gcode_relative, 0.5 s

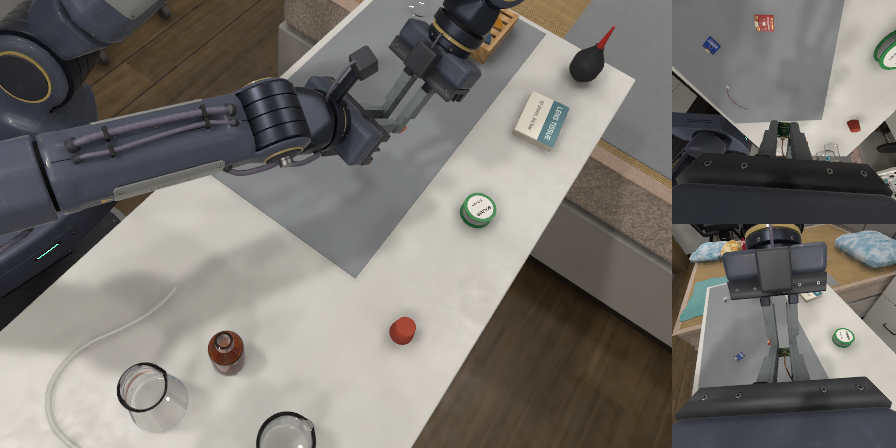R 394 489 937, 6 81 -58, 100 -7 0, 16. L 396 515 922, -4 -57 -82, 100 -6 0, 17. Camera 648 83 1517, -27 38 -88, 68 72 10

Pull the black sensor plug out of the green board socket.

T1 G91 G1 X0.3 Y-0.2 Z-0.4 A-0.1 B0.1 C0.1 S0.0
T2 G91 G1 X0.4 Y0.2 Z-0.2 A0.0 B0.0 C0.0 S0.3
